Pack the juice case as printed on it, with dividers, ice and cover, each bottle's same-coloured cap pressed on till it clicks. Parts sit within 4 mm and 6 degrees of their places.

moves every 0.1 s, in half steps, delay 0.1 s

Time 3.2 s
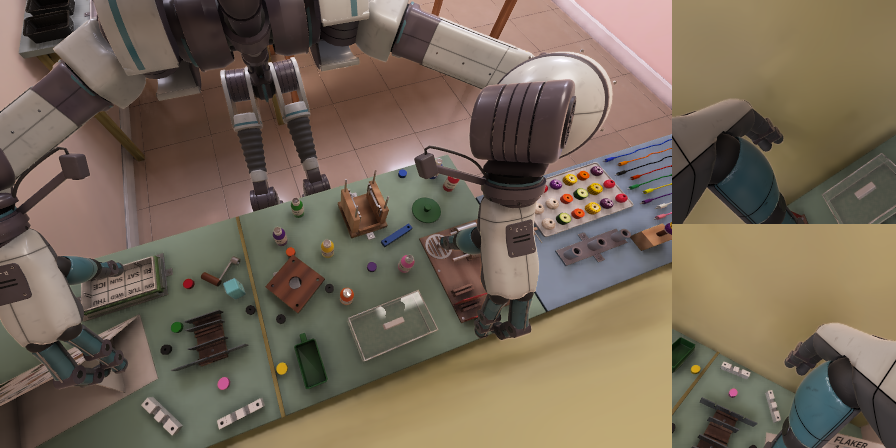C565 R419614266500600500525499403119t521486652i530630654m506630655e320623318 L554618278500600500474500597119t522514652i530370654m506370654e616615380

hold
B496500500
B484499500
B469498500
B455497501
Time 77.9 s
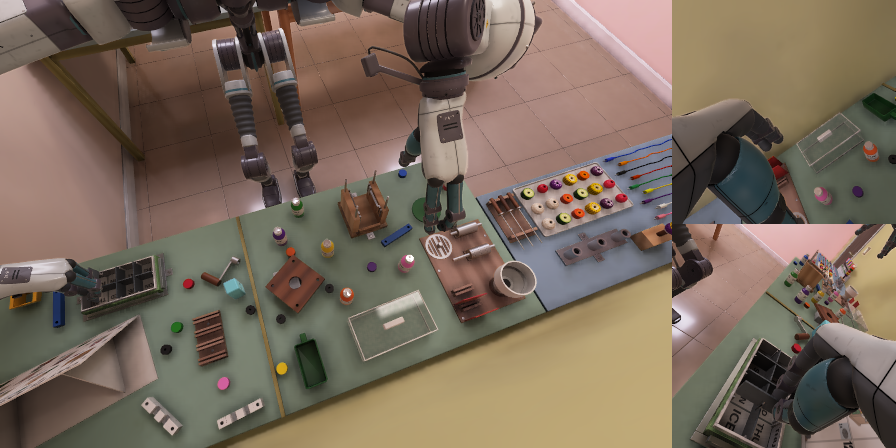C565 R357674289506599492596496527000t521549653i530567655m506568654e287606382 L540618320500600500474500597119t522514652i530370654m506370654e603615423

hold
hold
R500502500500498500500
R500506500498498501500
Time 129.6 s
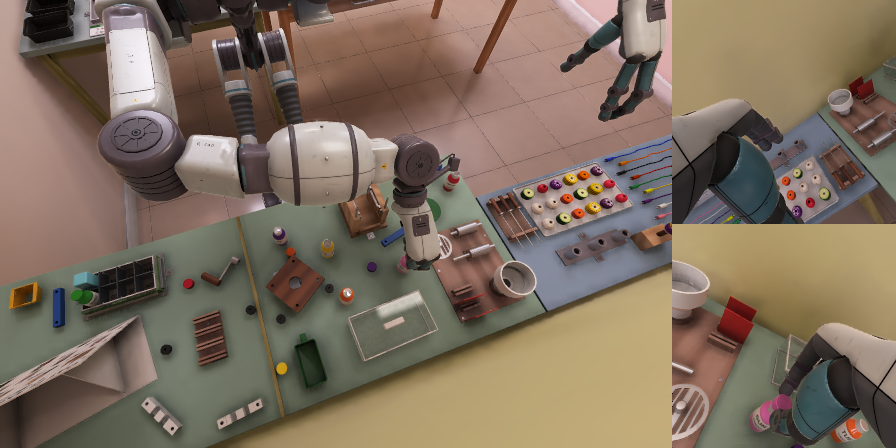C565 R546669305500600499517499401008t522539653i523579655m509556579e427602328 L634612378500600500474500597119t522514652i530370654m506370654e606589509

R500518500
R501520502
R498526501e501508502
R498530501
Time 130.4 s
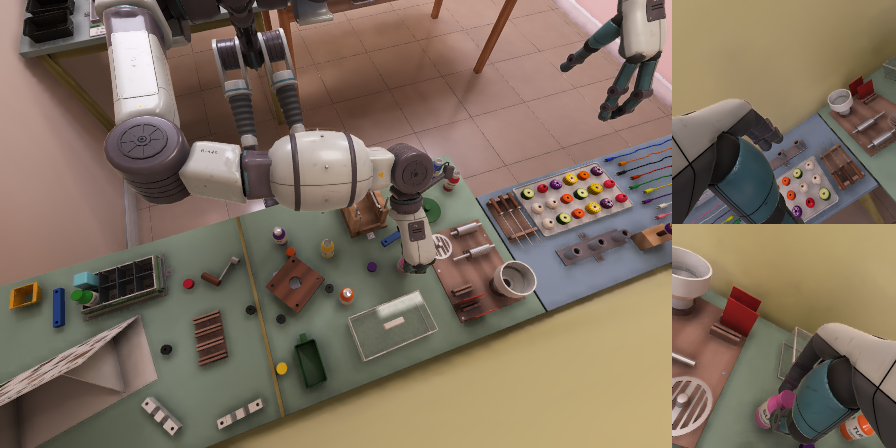C565 R546675305500600499517499401007t522540653i524578655m509556579e427606328 L634612378500600500474500597119t522514652i530370654m506370654e606589510

R500504500
R500498500t501509498i501491498
R500496500t500503499i500497499
Rt500499500i500500499
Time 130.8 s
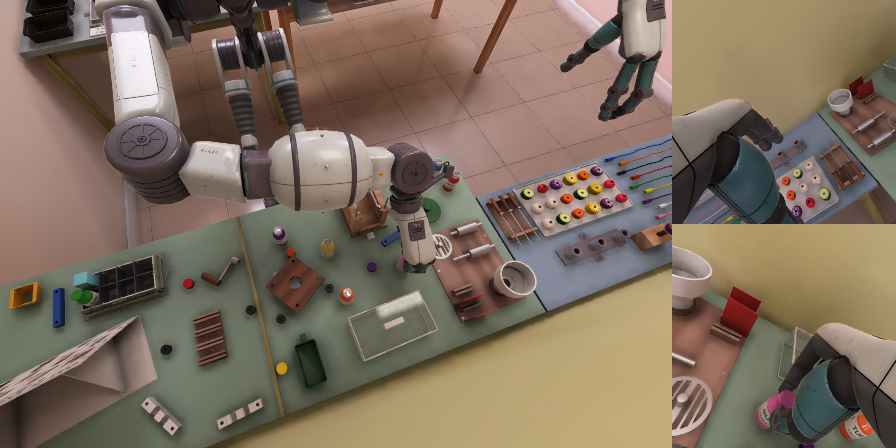C565 R546675305500600499517499401007t522540653i523579655m509556579e427606328 L634612378500600500474500597119t522514652i530370654m506370654e606589510

Ri500501500
R502496499
R500490497t500499500i500501500
R498486497t500503499i500498499m500498514
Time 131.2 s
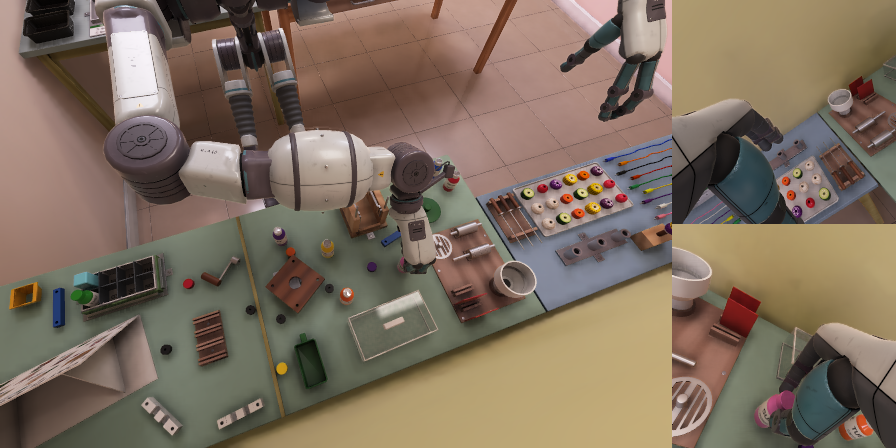C565 R546674305500600500517500401010t522538654i523581655m509556579e427606328 L634612378500600500474500597119t522514652i530370654m506370654e606589510

Rt500508498i501493498m500498512
Rt501512497i502489498m500499506
Rt501513497i502488497m500500496
Rm500500496
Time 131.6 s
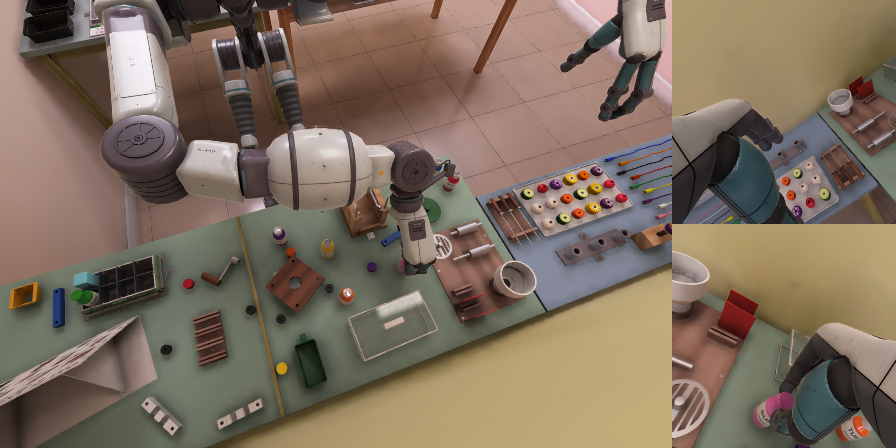C565 R546673305500600500517500401006t521540653i524580655m509554589e426605328 L634612378500600500474500597119t522514652i530370654m506370654e606589510

Rm500500496
R499494498m500500496
R492472499
R479448498500498500500m500500496e474466492
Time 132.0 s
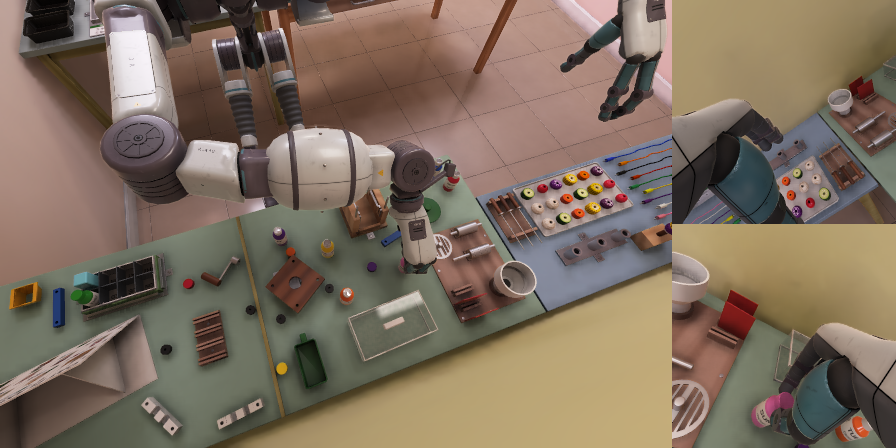C565 R546672305500600500517500401006t521540653i524579655m509554583e426605328 L634612378500600500474500597119t522514652i530370654m506370654e606589510

R447440499500496500500e444458484
R417446499500494500500e416464480
R398462496500492500500m500501498e391476480
R392476495501492502500e382486485
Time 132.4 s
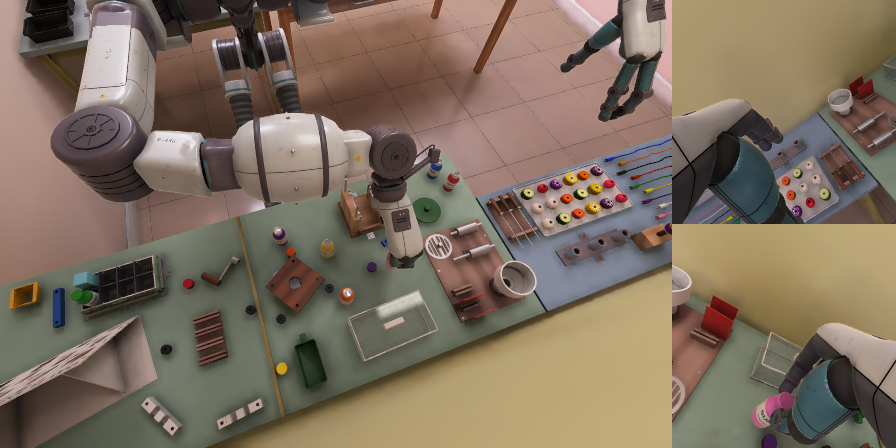C565 R533660305501600499520499402006t521540653i524579655m509554580e415598325 L634612378500600500474500597119t522514652i530370654m506370654e606589510

R388490495503492500500e381492490
R388498495503492500500e380496496
R388500495501490502500e378496503
R388500495501490502500e378496510
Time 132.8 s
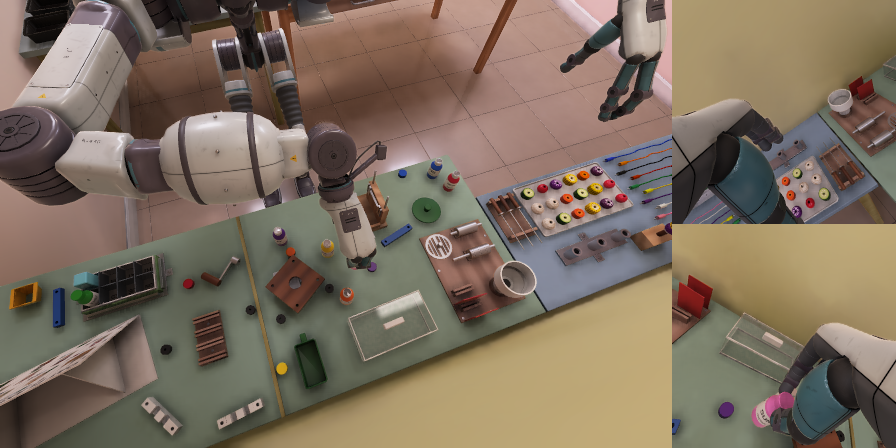C565 R509658304501600499526499403007t521540653i524579655m509555579e390595322 L634612378500600500474500597119t522514652i530370654m506370654e606589510

R386500497501492502500e380500516
R388502495503492500500e378502523
R388502495503492500500e382502529
R389498494501492502500e384502535
